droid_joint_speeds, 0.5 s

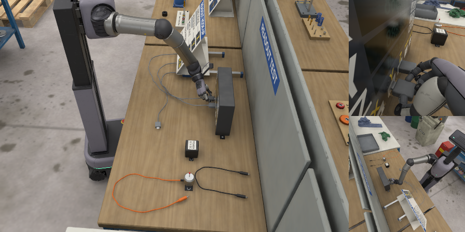R joints 98 24 19 77 66 59 22, 568 -355 55, 62 -23 -75, -39 -92 -4, 13, tips 9 22 91, 15 57 93, 5 37 53, -8 36 47. Torso joints 845. Base. Camera 189 -1521 1135, 11 70 -71, 99 -15 0

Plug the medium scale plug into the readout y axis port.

[-0.04, -0.01, 0.03, -0.11, 0.05, -0.02, -0.07, 1.00, 0.000, 0.000, 0.000, 0.000, 0.000, 0.000, 0.000, 0.000, 0.000, 0.000, 0.000, 0.000, 0.000, -0.001, 0.000, -0.001]
